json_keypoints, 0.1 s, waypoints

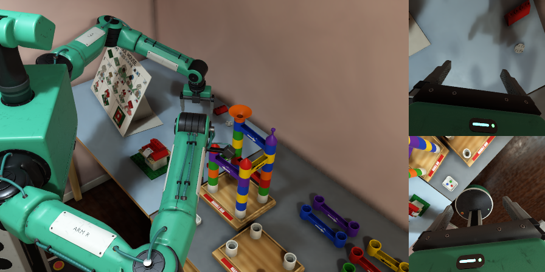R 484 -129 369, 0 0 -100, 0 -100 0, 110. L 544 546 118, 2 14 -99, 98 -19 -1, 110. Base. Camera 436 -921 1234, 7 75 -65, 100 -8 2
{"right": {"points": [484.5, -129.0, 488.6, 484.3, -64.3, 368.4, 484.2, -194.3, 368.7]}, "left": {"points": [541.3, 528.6, 237.1, 607.7, 533.5, 118.0, 480.0, 557.8, 118.7]}, "base": [0.0, 0.0, 0.000]}

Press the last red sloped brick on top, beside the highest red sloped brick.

{"right": {"points": [484.2, -129.6, 488.4, 484.1, -64.7, 368.3, 484.0, -194.7, 368.4]}, "left": {"points": [590.6, 577.6, 218.9, 655.4, 601.2, 101.1, 525.4, 598.9, 100.9]}, "base": [0.1, -0.2, -0.001]}
